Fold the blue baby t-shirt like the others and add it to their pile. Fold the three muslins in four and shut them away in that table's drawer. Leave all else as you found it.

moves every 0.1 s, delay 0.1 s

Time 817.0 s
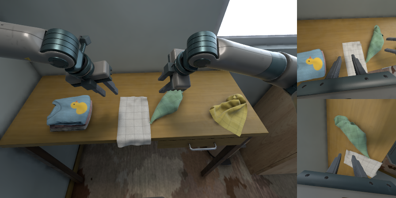C549 R505607359471587541505544410043e607570326 L453608350519592534598479501042e361523306 E497549

R503502491495501498500
hold
hold
hold
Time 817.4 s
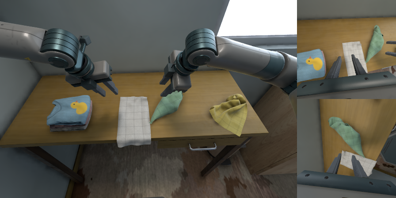C549 R507609356474590535505537407043e605570327 L453608350519592534598479501042e361523306 E497549

hold
hold
hold
R501499499
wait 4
R501500500 L501499500 B499500500
R501500502 L501499502 B497500500
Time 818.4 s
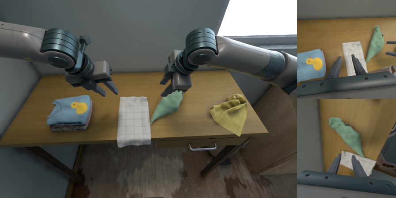C549 R507609356474590535505537407043e606570327 L453608350519592534598479501042e361523306 E497549

R501499504 L501499504 B495501500
R501498506 L502499507 B493501501
R501498509 L502499509 B491502501
R502499512 L502499512 B489502501
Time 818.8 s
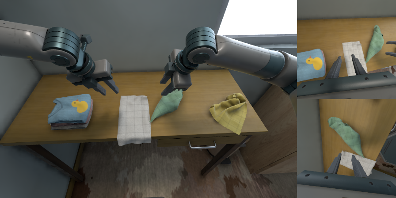C549 R507609358474590535505537407043e606570327 L454608352519592534598479501042e362523307 E497549

R503499514 L502499514 B487502500
R503499516 L503499516 B486502500
R504499517 L504499517 B486502501
R503499518 L503499519 B485502501
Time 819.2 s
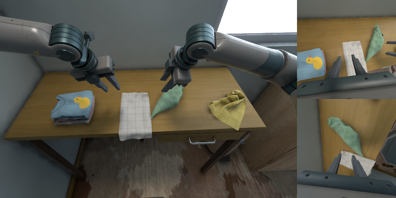C549 R508609363474590535505537407043e606570327 L455608357519592534598479501042e364524309 E497549

R503499519501501500500 L503499520 B485502501
R503499518 L503499519 B485503501
R503499517 L503499517e509500507 B486503501
R503499517 L502499517e507500506 B486502501
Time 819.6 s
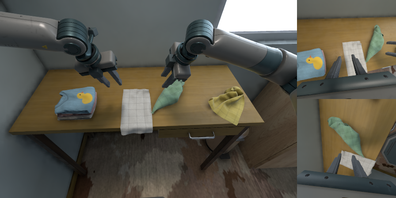C549 R509609370474590535504537407043e606570327 L456608364519592534598479501042e366524311 E497549

R503499515 L502499516e508500506 B488501501
R503499514 L503499514500501500500 B489501500
R502499512 L503499512 B491502500
R502499509 L502499509 B493502500
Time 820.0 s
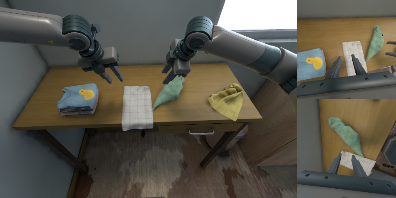C549 R510609376475590535504537407043e605569327 L456608370519592534598479501042e368524313 E497549

R501499506 L501499506 B495501500
R501499504
L501499501
hold
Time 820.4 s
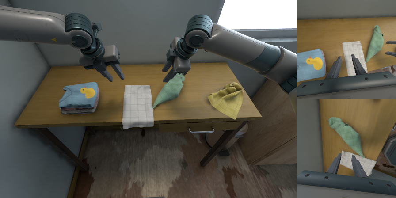C549 R510608378475590535504538407043e605569327 L457607372519592534598479501042e370524313 E497549

hold
hold
hold
hold
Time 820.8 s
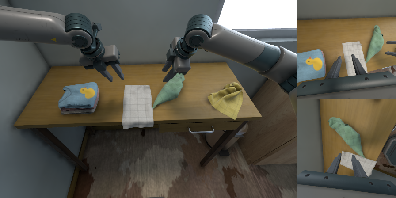C549 R510608378474590535504538407043e605569327 L457608372519592534598479500042e370524313 E497549

L502500498499500499500
L506500497499499497500
L511501495497499494500
L517501494496498491500e500506502
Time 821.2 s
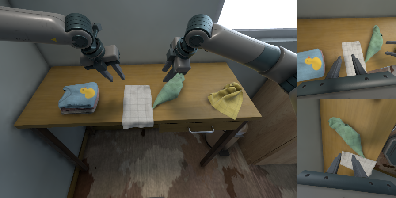C549 R510608378475590536504538407043e605569327 L458608372521592533597477501042e370525313 E497549

L522500493495497488500e500506502
L528499491493496485500e499507502
L532497490492496482500e498511502
L536494490491495479500e497514502
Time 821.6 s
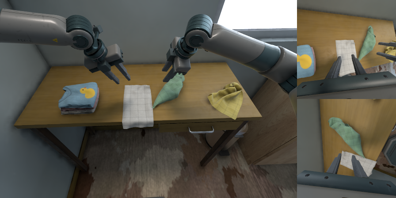C549 R510608378475590536504538407043e605569327 L466608369533590528593464507042e369526314 E497549

L539490492490493476500e496518502
L542484495488491473500e496518502
L543479498487489470500e497518502
L543473503486487468500e497519502
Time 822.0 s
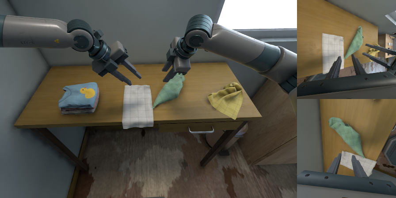C549 R510608378475590536504538407043e605569327 L479605367555581521578441520042e369531314 E497549

L540467508486485466500e495523501
L537461515485482464500e495525501
L533457517481480462500e495528501
L529454516477478461500e496527501
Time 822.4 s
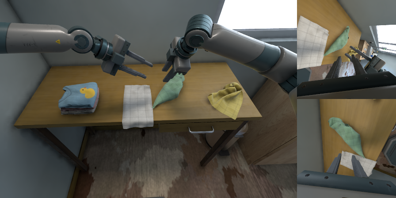C549 R510608378475590536504538407043e605569327 L493594370579557521544422545042e367536315 E497549

L526455511471478462500e498527502
L522458508467478463500e499526502
Re498501501 L516461509463479463500e500527502
Re498501501 L509468513461478463500e500528501
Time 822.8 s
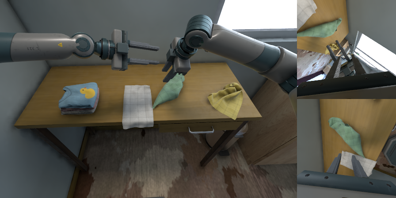C549 R510609378475590535504538407043e605569327 L502579375591528530495435576042e367543315 E497549

L501473519459477464500e499529501
L494483523457476465500e500529501
L488494525456475467500e499528500
L482507526455475469500e501528500
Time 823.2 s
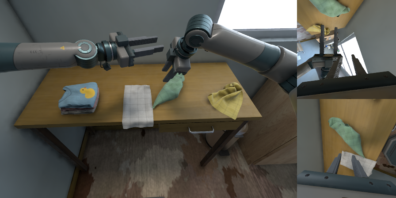C549 R510608378475590535504538407043e605569327 L502571382588508546455487588042e366550315 E497549

L478518525455474472500e501525500
L474530521455474474500e501525499
L472542515455474477500e502524499
L472550508455474479500e500523498
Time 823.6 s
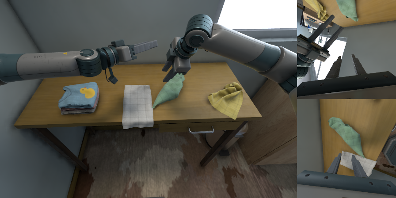C549 R510608378475590535504538407043e605569327 L494578390574512566437549561042e366558315 E497549

L471555501455473482500e502521499
L470552497457472483500e503517500
L469542496460471484500e506513502
L468530496464470485500e506508503
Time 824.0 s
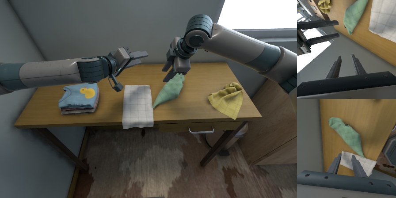C549 R510608378475590535504538407043e605569327 L484596392556535575442581505042e366566314 E497549

L469520494467470487500e506505504
L470515490469471489500e508505505
L472513485472473491500e508504505
L475512480474475493500e507504505
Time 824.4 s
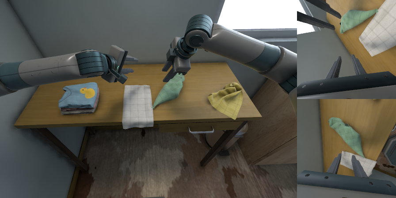C549 R510608378475590536504538407043e605569327 L474603390537558573462581455042e368568315 E497549

L477511476476477494500e506504504
L479510474478479496500e506503504
L481508473480482497500e507502504
L483506474482484498500e505502503
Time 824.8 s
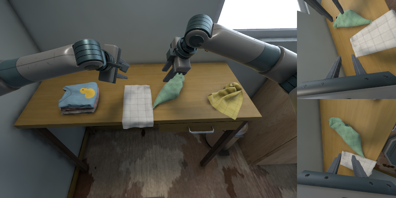C549 R510608378475590536504538407043e605569327 L466608382523575562484566427042e369570316 E497549

L486504475484487499500e505503503
L488503477486489500500e504501503
L490502480488491500500e505502503
L491500483491492500500
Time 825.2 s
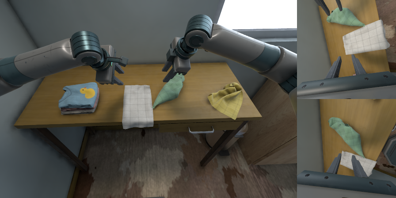C549 R510609378475590535504538407043e605569327 L461610374516585550497551414042e370570316 E497549

L493500487493494500500
L495500490495496501500
hold
hold
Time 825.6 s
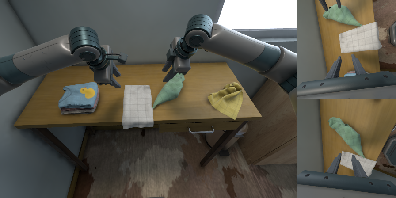C549 R510608378475590535504538407043e605569327 L458610370512589544503544410042e371570317 E497549

hold
hold
hold
R500500499e499500500 Le500502499
Re499498499 L500500499e500500498
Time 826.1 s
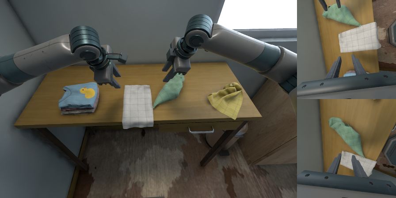C549 R510608378475590536504538407043e605569327 L458610369512589544503544410042e371570317 E497549

Re500496498 Le500498497
Re500493498 Le499495496
Re500492497 Le499493496
Re500491497 Le499491496
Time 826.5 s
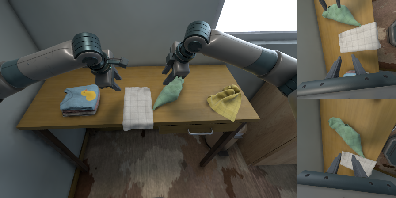C549 R510614378475590535504538407043e605573326 L458615369512589544503544410042e371574316 E497549

Re500490497 Le499491495
Re500490497 Le499491495
Re500491497 L500498499e499491496
R500498499e499492497 Le500493496
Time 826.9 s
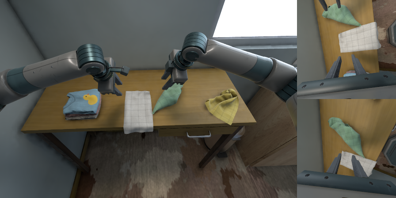C549 R510622378475590535504538407043e606577325 L458623369512589544503544410042e371579315 E497549

Re499495498
hold
hold
hold
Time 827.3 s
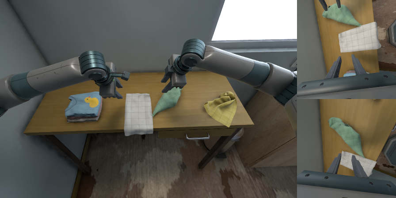C549 R510626378475590535504538407043e606579324 L458627369512589544503544410042e371581314 E497549

hold
R498502492501500500500 L502502493
R496506485501500500503 L503507486501500499503
R494512475502500500500 L505513477
R493516469503500500500 L506517472502500499503
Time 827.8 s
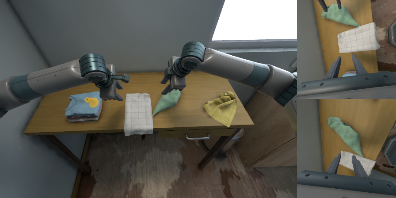C549 R510627375475590536504538408046e606580324 L459629367512589544504544410045e371582313 E497549

R491520463504500500500 L507522466
R490523459504500499505 L507525463502500500503
R489526457504500499500 L507527462
R488527457505500499500 L507527462502501499503
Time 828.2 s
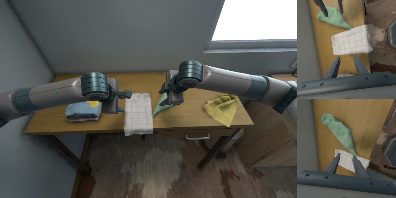C549 R507635363475588540504543410051e606586321 L461637356513588546504546411051e370588310 E497549

R488527459507501500500 L507528463506501499500
R488527460509501500505 L507528464510501500500
R487528460512500500500 L507528464514500500500
R485529460515500500500 L507527465516500500504e504538476
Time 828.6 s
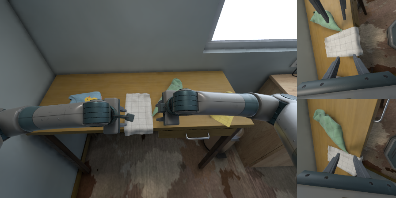C549 R503644349476584548504550414056e603597318 L463646344514584553503553415054e370598305 E497549

R485529461517500500500 L506526468517501500500
R486527464518501500504 L505524471517501500500
R489524471518501500500e482541478 L504520477518501500500
R491520478519501501500e486535479 L503516483518500500500
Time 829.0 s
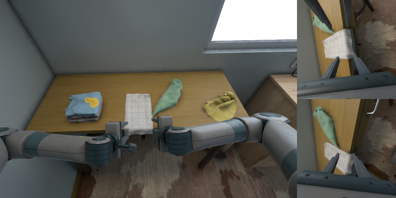C549 R498655337476573564504566425060e597613312 L465656334514572568503568427058e372612297 E497549

R495516484519500501500 L503513489518500500500
R496513488519500501500 L502512491517500501500
R498511491519500501500 L502511493517500501500
R498510493519500501500 L501509493518500501500
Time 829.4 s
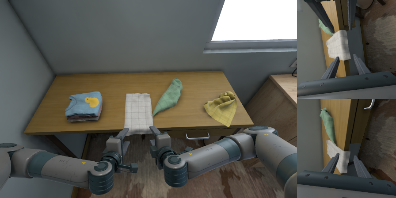C549 R496661332476557578502581442060e593624305 L466661330514557581502582443058e373622288 E497549

R498509493518500501500 L501508494518500501500e503515483
R499507494518500500500 L501506495517500501500e504512486
R499505495516500500500 L501505496516501500500e504510489
R500503497515499501500 L501503497514501500500
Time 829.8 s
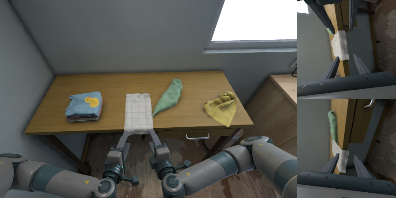C549 R495664330476539589502592460060e591630298 L466664328513539591501592461058e374628281 E497549

R500502498512499501500 L501502497511500500500
R500501498509499501500 L501500498508500500500
R500500499505500500500 L501499499505500500500
L500499499
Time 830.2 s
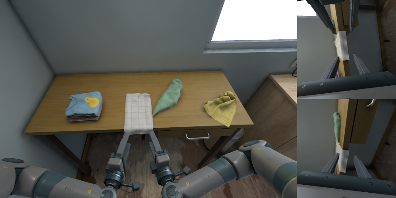C549 R495665330475526593501596473060e591633295 L467665328514527595502596473058e376630278 E497549

R500499499501500500500
hold
hold
hold
R500502505504500500500e497498504 L499502506504500501500
